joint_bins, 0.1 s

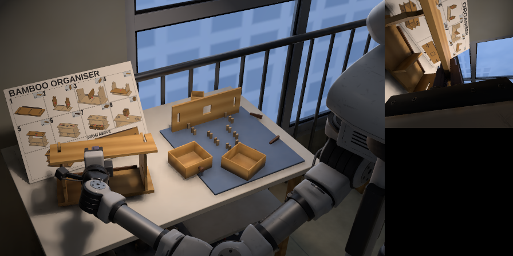R joints -84 66 79 80 45 49 -18, 831 270 204, 77 -62 -17, 14 -10 98, 8. Torso joints 622. Base. Camera -92 927 1081, 54 -61 -58, -74 -68 3

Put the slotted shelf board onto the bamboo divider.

129 127 128 126 128 129 129 0 128 128 128 128
